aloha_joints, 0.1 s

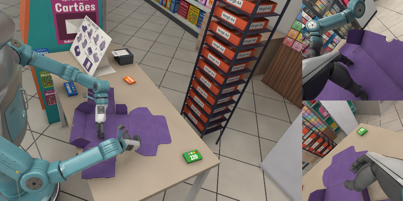R joints 52 15 -15 78 55 -69 66, 669 -100 85, 3 94 -35, 84 -21 -50, 34, tips 15 22 124, 21 71 125, 4 72 125. L joints 64 18 -54 88 71 -74 -34, 519 2 15, 1 -2 -100, -8 100 -2, 95, tips 15 8 124, 21 -98 126, 4 -105 124. Torso joints 201. Base. Camera 567 -792 897, 19 74 -64, 98 -13 13
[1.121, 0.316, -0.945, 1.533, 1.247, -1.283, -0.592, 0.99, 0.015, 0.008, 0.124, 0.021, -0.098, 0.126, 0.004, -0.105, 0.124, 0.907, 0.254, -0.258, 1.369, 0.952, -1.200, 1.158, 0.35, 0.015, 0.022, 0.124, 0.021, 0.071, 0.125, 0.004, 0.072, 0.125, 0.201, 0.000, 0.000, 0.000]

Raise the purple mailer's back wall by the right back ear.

[1.108, 0.313, -0.959, 1.509, 1.239, -1.278, -0.611, 0.83, 0.015, -0.005, 0.127, 0.021, -0.092, 0.127, 0.004, -0.100, 0.126, 0.860, 0.241, -0.264, 1.380, 0.937, -1.182, 1.176, 0.36, 0.015, 0.022, 0.124, 0.021, 0.071, 0.125, 0.004, 0.072, 0.125, 0.201, 0.000, 0.000, 0.000]
